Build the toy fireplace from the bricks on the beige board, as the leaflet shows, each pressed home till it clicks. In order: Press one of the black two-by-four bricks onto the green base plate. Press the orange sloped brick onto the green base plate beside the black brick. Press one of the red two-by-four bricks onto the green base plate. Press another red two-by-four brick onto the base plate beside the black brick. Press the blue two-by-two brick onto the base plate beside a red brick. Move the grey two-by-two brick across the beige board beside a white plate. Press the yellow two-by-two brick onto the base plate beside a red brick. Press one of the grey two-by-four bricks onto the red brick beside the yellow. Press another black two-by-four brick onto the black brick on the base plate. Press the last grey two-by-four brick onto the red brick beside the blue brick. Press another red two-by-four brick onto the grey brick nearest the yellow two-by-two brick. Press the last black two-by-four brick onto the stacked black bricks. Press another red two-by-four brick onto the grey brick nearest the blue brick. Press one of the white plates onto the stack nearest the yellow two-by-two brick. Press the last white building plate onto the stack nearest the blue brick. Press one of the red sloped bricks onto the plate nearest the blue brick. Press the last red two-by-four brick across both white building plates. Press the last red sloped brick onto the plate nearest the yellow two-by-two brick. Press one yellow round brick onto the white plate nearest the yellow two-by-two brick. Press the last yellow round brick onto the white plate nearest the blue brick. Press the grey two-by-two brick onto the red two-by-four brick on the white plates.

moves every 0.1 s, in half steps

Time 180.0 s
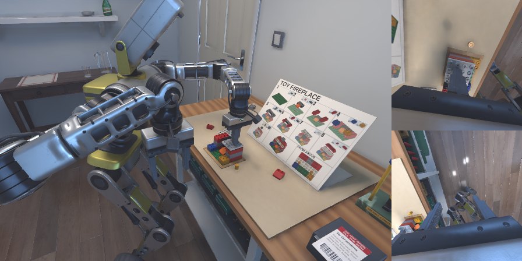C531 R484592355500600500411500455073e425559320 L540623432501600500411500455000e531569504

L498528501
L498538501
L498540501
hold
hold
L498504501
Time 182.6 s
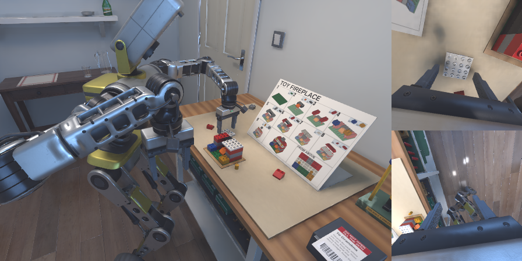C531 R484592355500600500411500455073e424558320 L539639480500600500417500445080e514576548

L500520500
L500506500
L500502500
hold
L500500500500500500470
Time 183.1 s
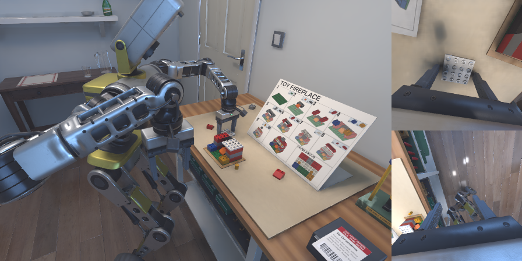C531 R484592355500600500411500455073e424558320 L539642480500600500416500445080e514577548

hold
L500500500
hold
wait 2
L500482500
L499462498
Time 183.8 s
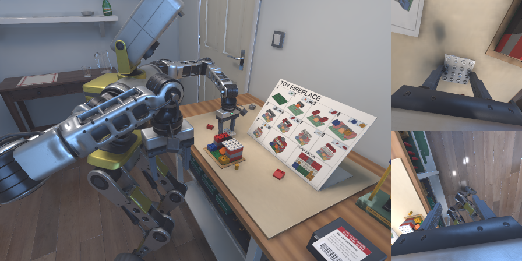C531 R484592355500600500411500455073e424558320 L539639480500600500416500445063e514576548

L498436492
L496420482
L488414451502504499500
L478422419502510499500e544464435
L472452394501512502500e553472409
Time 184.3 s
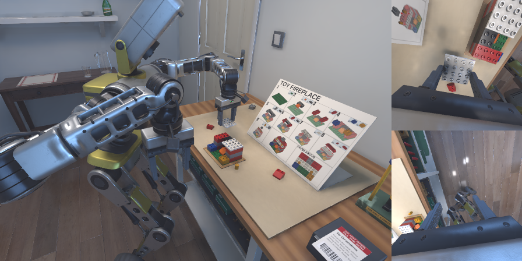C531 R484592355500600500411500455073e424558320 L535619467501600500414501449063e520569540

L470486388501512502500e549488400
L475510403500510500500e537500412
L481518428497506499500e521502436
L490516463e510506465
L496508489498502501500
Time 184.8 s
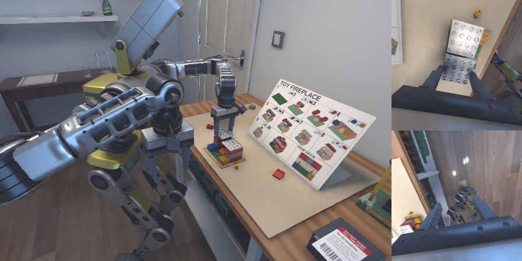C531 R484592355500600500411500455073e424558320 L530621448500600500411500454063e528568520

L500504500
hold
hold
hold
L499512503
L499522504
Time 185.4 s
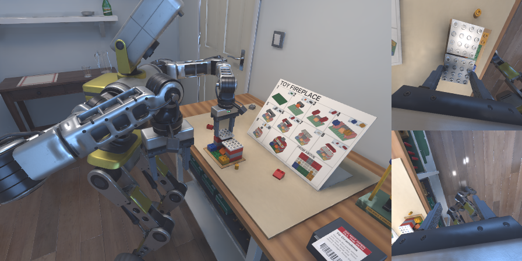C531 R484592355500600500411500455073e424558320 L530622448500600500411500455063e528569521

L499520498
L500510494
L504506499
L508506504
L503504501500500500500
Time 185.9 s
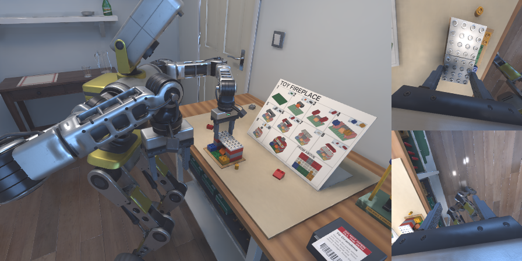C531 R483592355500600500411500455073e424558320 L530625448500600500411499455063e528570521

L493506498
L495514497
L499520503499500503500
L501522502
hold
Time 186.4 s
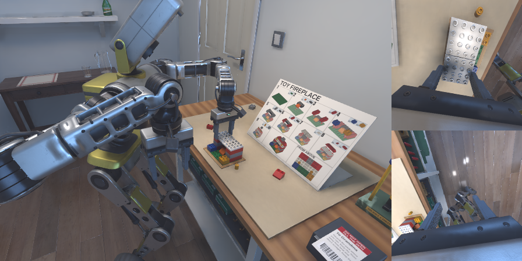C531 R483592355500600500411500455073e424558320 L530625448500600499411500455064e528570521

hold
hold
L501520502500500500500
L501522502499500498500
L501522502503500501500
L501520502508500504500
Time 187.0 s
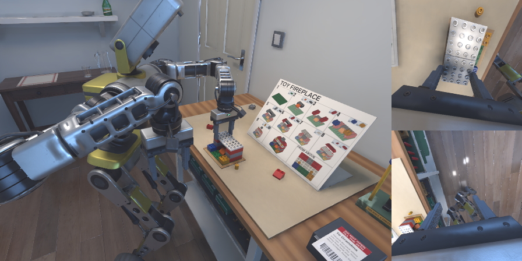C531 R483592355500600500411500455073e424558320 L530626448500600499411500455064e528571521

L501520502506500500500
L500518500503500497500
L501518502498502501500
L501518502497502505500
hold
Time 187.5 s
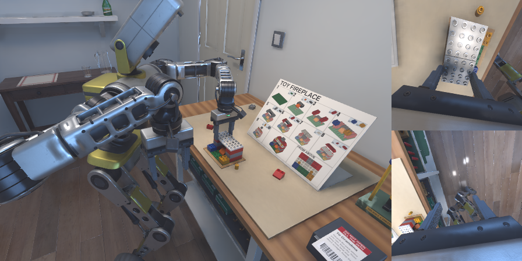C531 R483592355500600500411500455073e424558320 L530626448500600500411500455063e528571520

L501516502500500500500
hold
hold
L501520502
L501522502
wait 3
L500512500
L500504500503500501510
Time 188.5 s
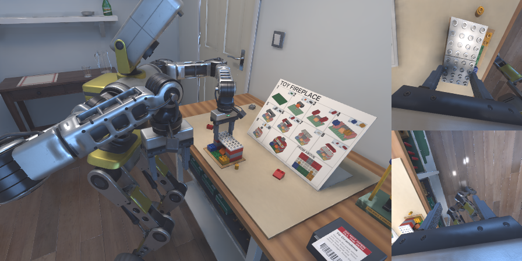C531 R483592355500600500411500455073e424558320 L530626448501600500411501455068e528571521

L500502500
hold
hold
hold
hold
L500482500
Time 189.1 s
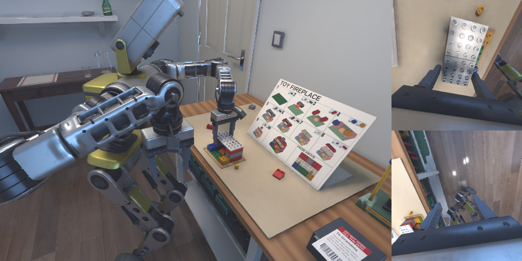C531 R484592355500600500411500455073e424558320 L530626448500600501411501455073e529571520

L501466502
L504476505
L508496506
hold
L503502501
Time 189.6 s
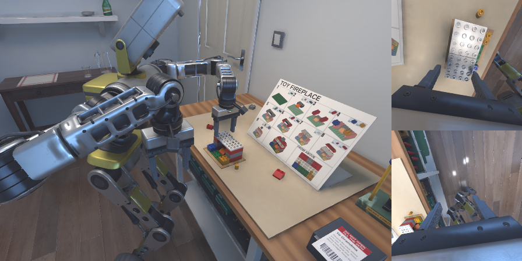C531 R484592355500600500411500455073e424558320 L531622449500600501411500455073e528569521

hold
L500500500500500500460
L500500500500500500460
L500500500500500500460
L500500500500500500465
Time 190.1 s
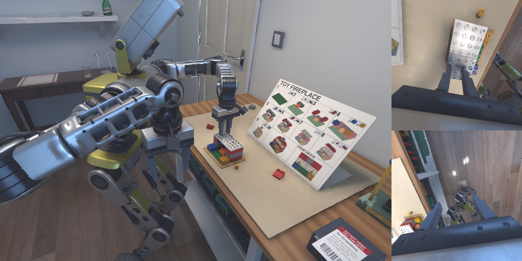C531 R484592355500600500411500455073e424558320 L531622449500600501411500455012e528569521

hold
hold
L500506500
L500518500
L500526500
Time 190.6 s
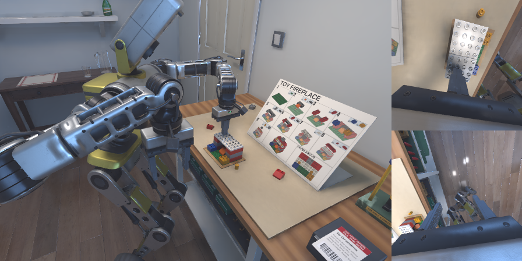C531 R483592355500600500411500455073e424558320 L531623449501600500411501455000e528569521

L500534500
L500538500
L500534500
hold
hold
L500504500
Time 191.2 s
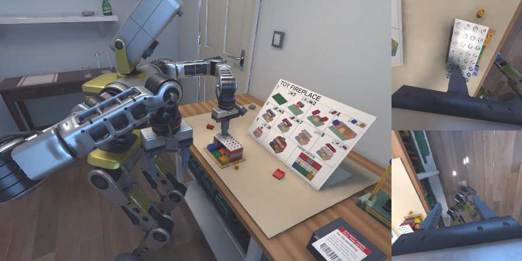C531 R483592355500600500411500455073e424558320 L531623449501600501411501455000e528570521

L499478503499504503500
L493464523499516503500
L485464551500532500500
L480490580500548500500
L478514600500560500540
